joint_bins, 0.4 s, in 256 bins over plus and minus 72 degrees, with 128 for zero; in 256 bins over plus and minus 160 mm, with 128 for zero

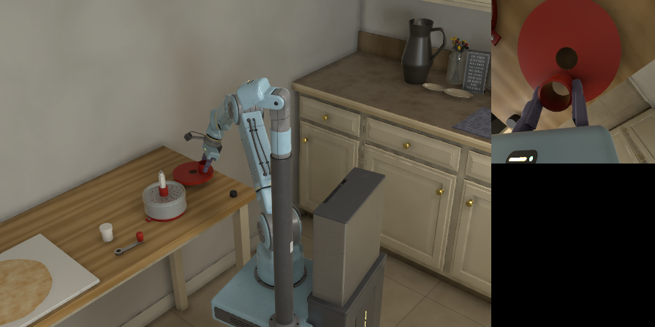R joints 40 44 3 83 12 64 59, 580 -304 61, 29 33 -90, 75 -66 0, 42. Torso joints 504. Base. Camera -697 1260 1222, 49 -71 -50, -84 -54 -5

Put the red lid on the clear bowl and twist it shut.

128 124 135 116 103 161 101 115 128 128 128 128
